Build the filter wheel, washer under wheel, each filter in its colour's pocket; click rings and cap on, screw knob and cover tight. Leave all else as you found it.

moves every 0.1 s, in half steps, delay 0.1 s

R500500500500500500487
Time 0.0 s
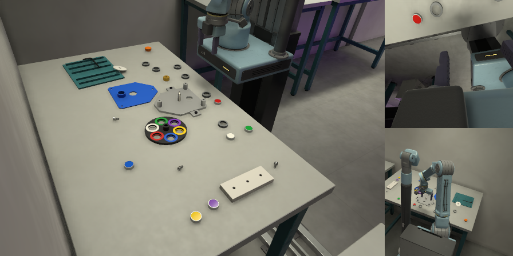C539 R523600475500600499448500585072e532496537

R490496503
R475490509498500501500
R449488520497500502500
R426494528496498500500
R411500535494498501500
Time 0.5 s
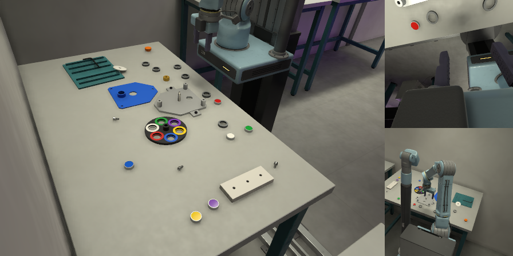C539 R515598478499600498448501585059e531496539

R407506535495498503500
R407510535495498503500
R406514533494498501500
R405516536493498504500
R407518535493498504500
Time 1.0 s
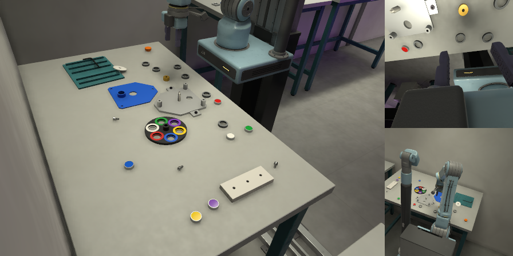C539 R490600487497600492446505584059e522496545

R408522532495498503500
R408526532495498503500
R410530531494498501500
R411532530494500501500
R409540527495500503500
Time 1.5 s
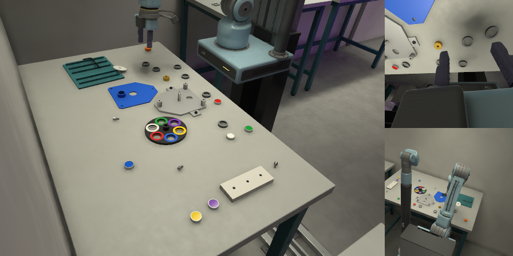C539 R464607496496599487444509582059e507501548

R414548524495498503500
R426554519495498503500
R441558513497500502500
R461552504
R478540499498500501500
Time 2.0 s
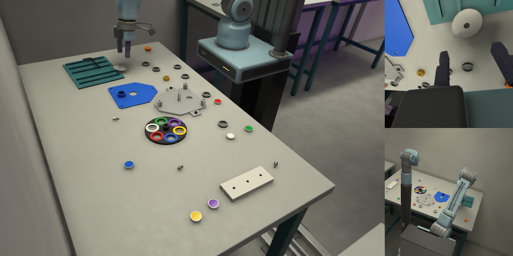C539 R446620501494598483443511581059e490513550

R495522499
R497508499
hold
hold
R502502499
R501512497
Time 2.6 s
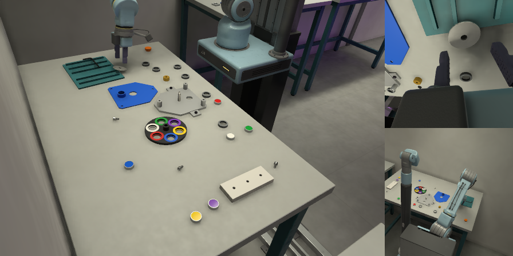C539 R443626501494598482443511581059e486517549

R500522493
R499524491
R499520494
R498518497
R496516498
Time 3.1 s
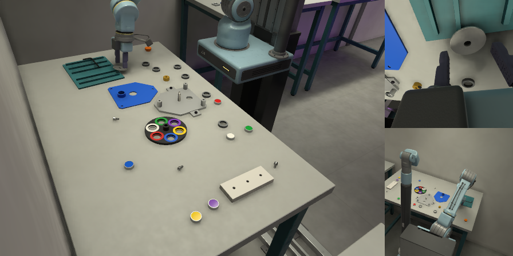C539 R443630499494598482443511581059e484519547

R497512499
R498506501
R498504501
R498502501500500500485
hold
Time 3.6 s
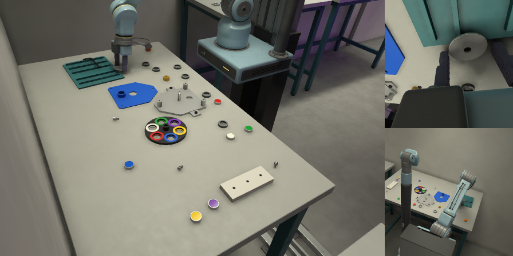C539 R442633499494598482443511581059e483521546

hold
hold
hold
hold
hold
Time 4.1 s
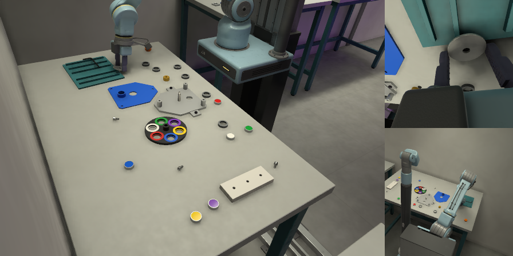C539 R442633499494598482443511581051e482521546

hold
hold
R500500500500500500490
hold
hold
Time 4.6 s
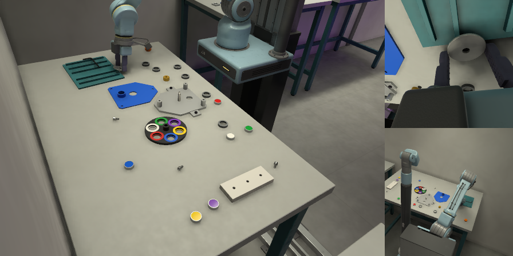C539 R442633499494598482443511581050e482521546

hold
hold
R508484493
R519470485502500499500
R540462465505500497500
R558464448509500495500
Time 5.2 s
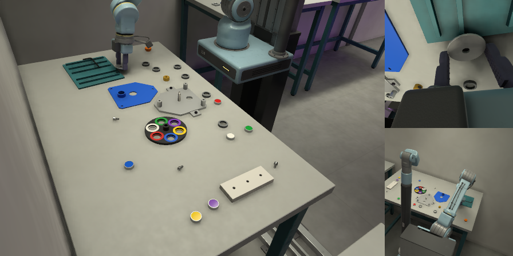C539 R444630498494598482443511581050e485519546

R569470440510500494500
R573478438509500492500e538490458
R573482435509500492500e535496457
R573486435509500492500e535498452
R577490433510498494500e536502450
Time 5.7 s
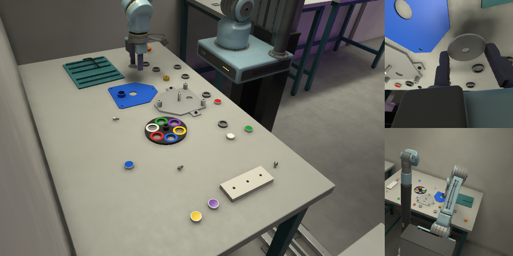C539 R462623482500600491444507582050e496515534

R575494434510498494500
R575494434509500492500
R575496434509500492500
R575500434508500493500
R575502434508500493500
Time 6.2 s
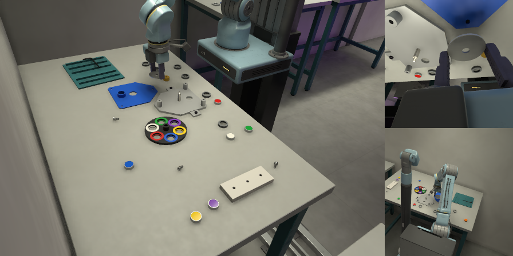C539 R481620465505600499444504583050e506517520

R569506440509500495500
R561510449509500495500
R542512464
R523514480502500496500
R510508490
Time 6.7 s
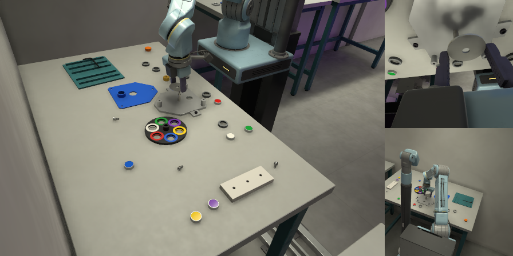C539 R500622449511599507444500583050e513523508

hold
hold
hold
R498506501497500499500
R500512500495500499500
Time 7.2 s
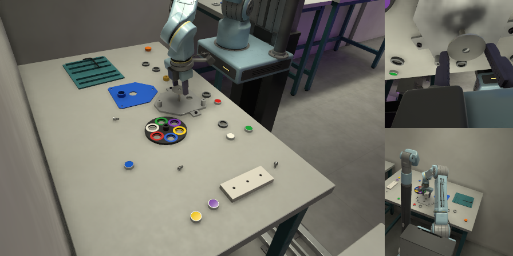C539 R501623448512599508444500583050e513525507

R500514500
R500514500
R500514500
R500512500
hold
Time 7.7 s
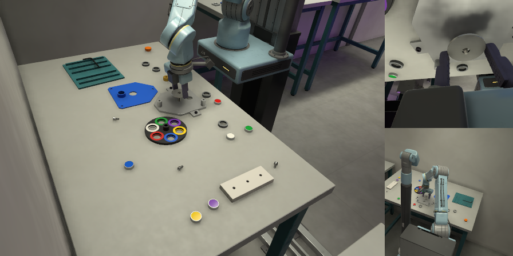C539 R501627448512599505444503583050e511526507

R500502500
hold
hold
R500514500
R500528500
R500528500
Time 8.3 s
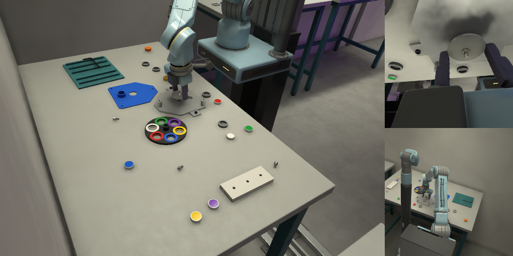C539 R501629448512599505444503583050e511527506

R501518502500500500510
R501508502500500500507
hold
R498502501
hold
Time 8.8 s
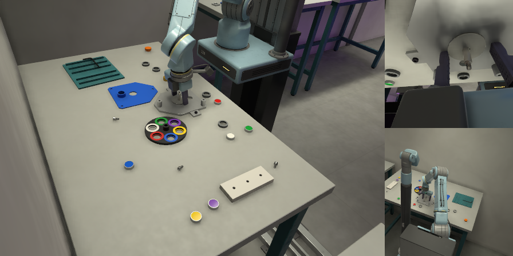C539 R501633448512599506444502583058e510529504

R501500497
R501498495
R502490496
R502480499
R500460500
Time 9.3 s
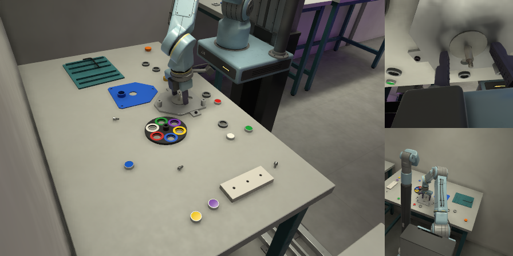C539 R502632447513599506444502583058e511529504

R499438498500500500469
R500412496
R497400486498498501500
R485412458498492504500
R474436427497486506500
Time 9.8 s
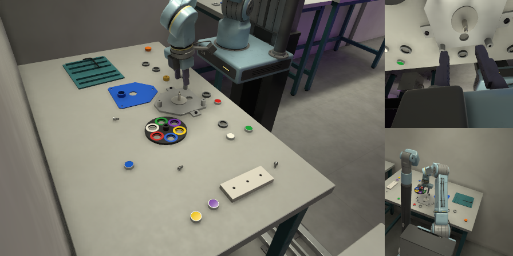C539 R501611445512599505443503582031e514520510

R470458407496484509500
R469468402494484510500
R471480413494486510500
R472492424495486507500
R478500430494486506500
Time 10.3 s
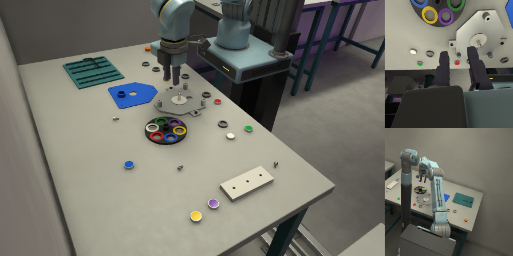C539 R493600422503600502432501573027e516533498

R483538450496492505500
R491582473498496504500
R496604489
R498598497
R500576500
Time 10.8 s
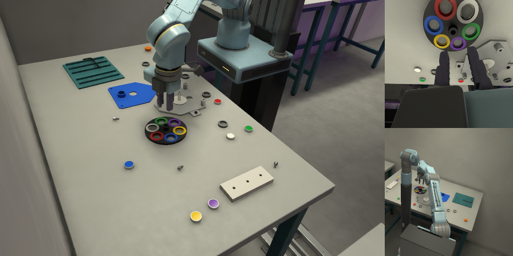C539 R490614412500600500428500569027e515550489

R500550500
R500524500
hold
R500502500
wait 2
R502506499
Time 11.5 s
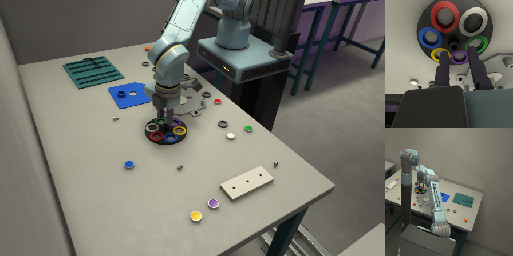C539 R490626412500600499428500569027e514554488

R504516495
R504524495
R502524499
R498520501
R498518504
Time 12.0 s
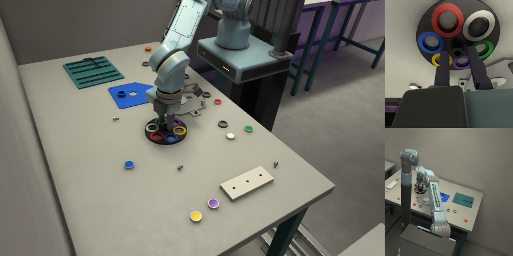C539 R491631412500600500428500569027e514557487

R498512504
R498504501
hold
R500500500500500500483
R500500500
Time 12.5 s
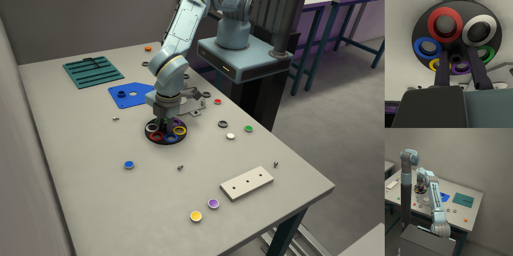C539 R490633412500600499428500569027e513558486

hold
hold
hold
hold
hold
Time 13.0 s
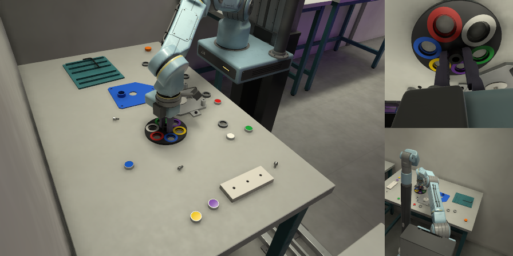C539 R490633412500600499428500569019e513558487

hold
R501484502
R503466510500498500500
R506452534500496500500e494432533
R511448559500496500500e490408547
R517454578500494500500e494398559
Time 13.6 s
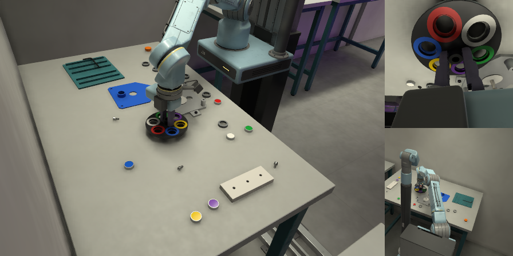C539 R491628415500600499427500568019e513550490

R520466588501492502500e498404561
R521478594501492502500
R520484595502492499500
R519492589502492499500
R516500576502492499500
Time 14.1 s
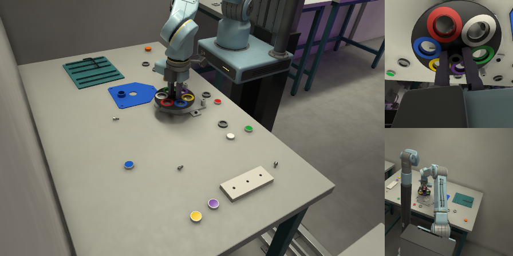C539 R496620439499600499422500563019e512526506

R514508552
R507512528500498500500
R503510512
hold
hold
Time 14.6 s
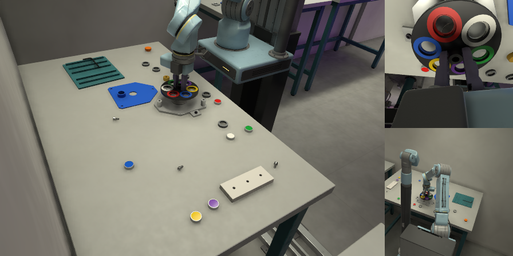C539 R499622451500600499420500560019e513519513

hold
R499508498
R501516497
R502520499
R501516502
R500508500
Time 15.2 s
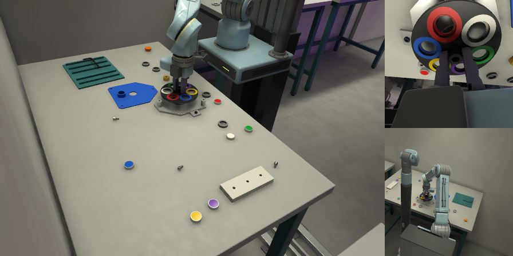C539 R499625451500600500420500560019e512520511

hold
hold
hold
R500512500
R500524500
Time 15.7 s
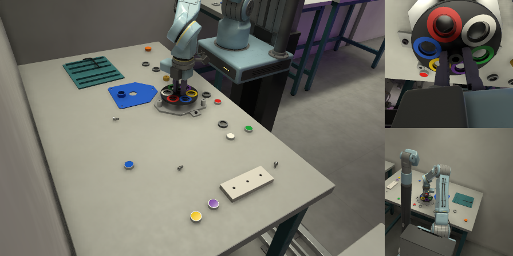C539 R499626451500600500420500560019e512521511

R500524500
R501516502500500500510
R501506502500500500508
R500502500
hold
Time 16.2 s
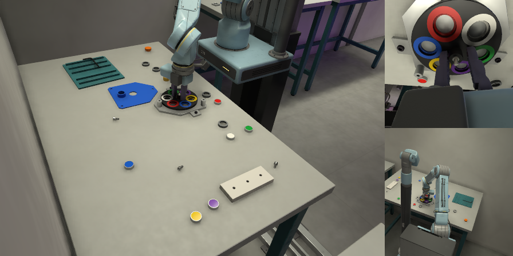C539 R499631451500600499420500560027e511524509

hold
R503498498
R505494497
R505484497
R502472499
R504454500
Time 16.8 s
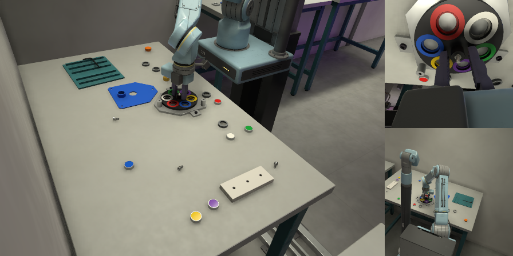C539 R499629450500600500420500560027e512523509

R513448502500498500505
R549466504500492500500
R586494506500488500500
R608510507500488500500
R606516508500488500500
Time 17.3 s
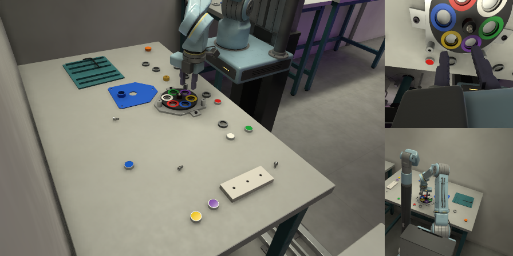C539 R510620451500600499417500556032e518516512

R593522509500488500500
R576530507500490500500
R544534505500494500500
R514532501
R500520500
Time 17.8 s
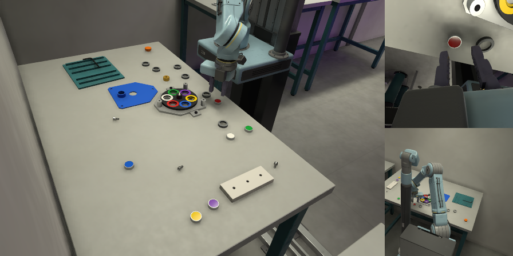C539 R532627453500600499412500548032e529516508

hold
hold
hold
R503508498
R507516496
R505518497
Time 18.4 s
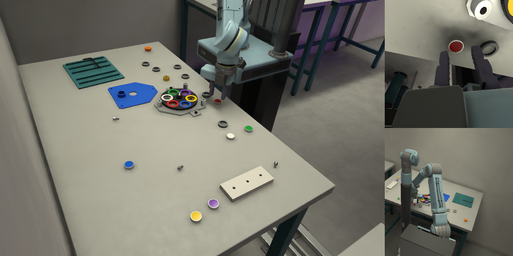C539 R532630453500600499412500548032e529517506

R499516498
R497512502
R497508502
hold
hold
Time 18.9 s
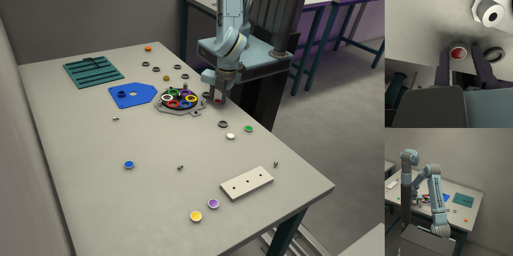C539 R532634453500600499412500548032e529520504

R500500500502500499487
hold
R500500500500500500500
R500500500
hold
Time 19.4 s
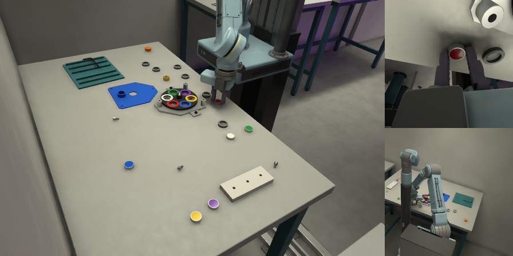C539 R532634453500600500412500548024e528520504

hold
R500500500500500500490
hold
hold
hold
hold
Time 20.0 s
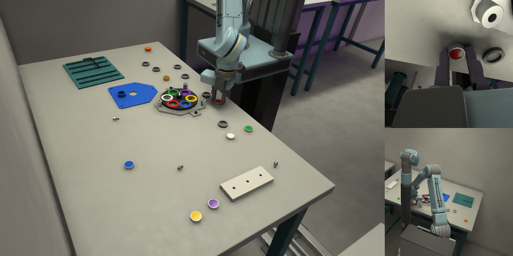C539 R532634453500600500412500548023e528520504

hold
R500480500
R495458499
R466448489
R433454481
R410468476
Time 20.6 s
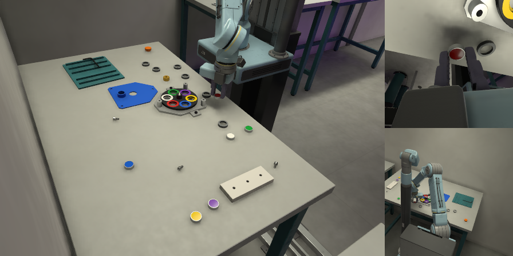C539 R531628453500600499412500548023e527517508

R402478473
R400484470
R400490470e446530499
R414508475
R434526482
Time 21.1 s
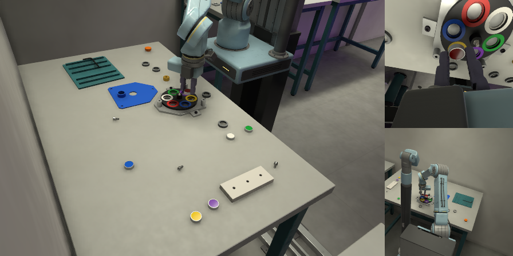C539 R503621445500600500412500548023e514521509

R465534490
R489532497
R500520500
hold
hold
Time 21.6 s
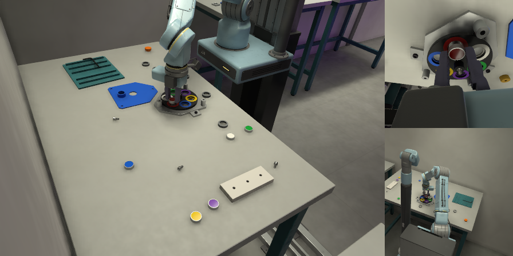C539 R494628442500600500412500548023e508528506

hold
R502506499
R502512499
R500516500
R500514500
hold
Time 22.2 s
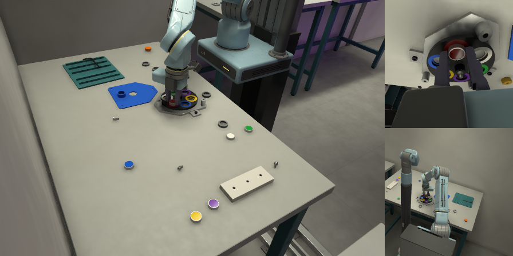C539 R494629442500600500412500548023e508529505

hold
R500500500498500501510
R500500500498500501506
hold
hold
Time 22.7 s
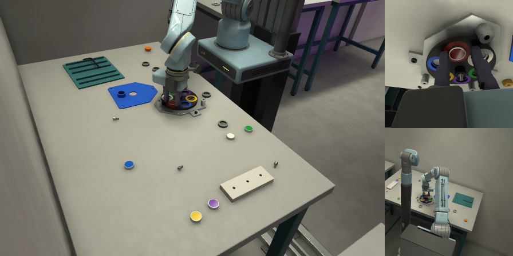C539 R494631442499600499412500548034e508530505

hold
R502500499
R503498498
R503492498
R505486497500498500500
